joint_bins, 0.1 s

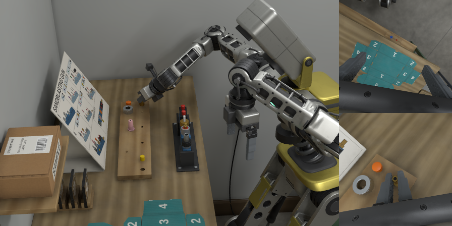R joints 94 86 -108 117 -141 82 100, 410 -519 50, 34 -62 -71, -87 -48 0, 10. L joints 147 52 -107 95 128 -115 47, 350 270 355, 0 0 -100, 0 100 0, 110. Torso joints 375. Camera 891 1368 1244, -25 -80 -55, -95 32 -3

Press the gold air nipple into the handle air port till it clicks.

131 130 132 130 132 133 123 1 128 128 128 128 128 128 128 255 128
